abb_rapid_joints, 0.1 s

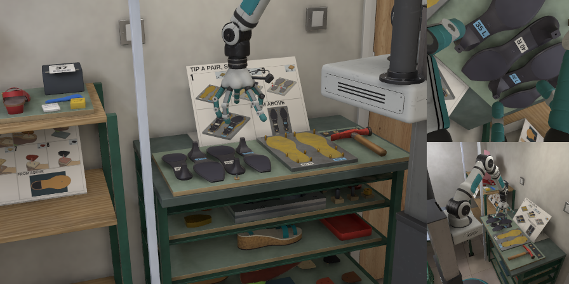R joints -22 44 100 0 36 -58, 566 200 166, -1 -1 -100, 18 98 -1, 111, tips 0 -67 147, 110 -36 132, 37 50 147, -37 50 147, -110 -36 132. Torso joints 882. Base. Camera -843 1060 665, 83 -45 -34, -49 -87 -3
MoveAbsJ [-21.5,44.5,99.6,-0.2,36.3,-58.0], vmax, fine, tool0;
g_MoveTo 111.4;
Set_thumb [0.0,-67.3,147.0];
Set_index [110.2,-35.9,131.6];
Set_middle [36.5,49.9,147.0];
Set_ring [-36.5,49.9,147.0];
Set_little [-110.2,-35.9,131.7];
Set_torso [882.1];
Set_base [0.0,0.0,0.0];

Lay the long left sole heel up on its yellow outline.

MoveAbsJ [-25.5,51.6,92.1,-0.2,36.1,-51.0], vmax, fine, tool0;
g_MoveTo 92.9;
Set_thumb [0.0,-59.3,147.0];
Set_index [112.6,-36.8,129.2];
Set_middle [29.5,40.9,147.0];
Set_ring [-29.5,40.9,147.0];
Set_little [-112.6,-36.8,129.2];
